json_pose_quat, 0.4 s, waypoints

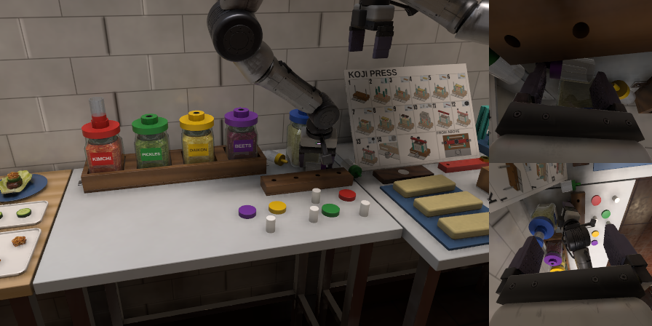R 160 -60 350, 0 1 -100, -98 17 1, 94. L 217 24 39, 23 -17 -96, 59 80 0, 69. Base. Camera -561 675 515, 79 -43 -44, -47 -88 0
{"right": {"position": [0.160, -0.060, 0.350], "rotation": [0.000, 0.643, -0.766, -0.004], "gripper": 0.094}, "left": {"position": [0.217, 0.024, 0.039], "rotation": [0.135, 0.309, 0.940, -0.045], "gripper": 0.069}, "base": [0.000, 0.000, 0.000]}

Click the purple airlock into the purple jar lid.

{"left": {"rotation": [0.135, 0.307, 0.941, -0.045], "gripper": 0.052}}
